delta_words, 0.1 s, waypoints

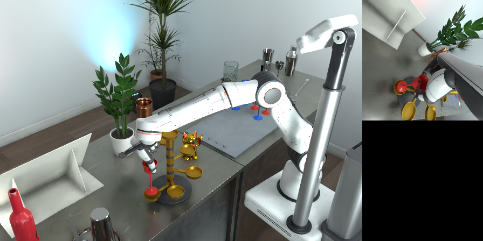R -123 917 1148, 24 96 11, -48 2 88, 30, tips 21 31 176, 21 101 178, 9 63 90, -14 60 80, -31 60 72. Base. Camera 1115, 0 53 85, 100 0 0

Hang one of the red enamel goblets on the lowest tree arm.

R left 1 up 1 near 1 close 15t500510498i501490498m500500500r500500500l501499501 B500499500
